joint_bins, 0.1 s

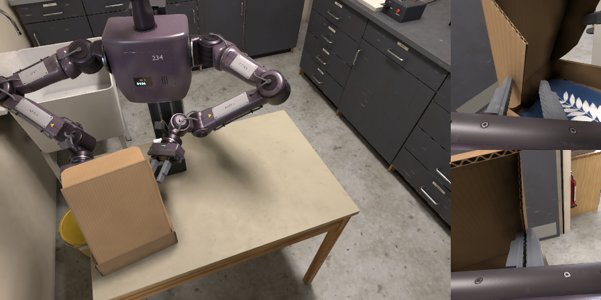R joints 54 71 -84 128 28 -44 69, 576 -196 1017, 98 14 -16, 12 -99 -10, 2. L joints 91 40 -129 130 45 -59 46, 503 6 998, 89 -39 -22, -45 -83 -33, 37. Torso joints 683. Base. Camera 1094 166 1759, -67 7 -74, 11 99 0

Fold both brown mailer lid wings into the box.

127 127 127 128 133 127 124 0 128 131 132 129 121 129 132 85 126 128 128 128
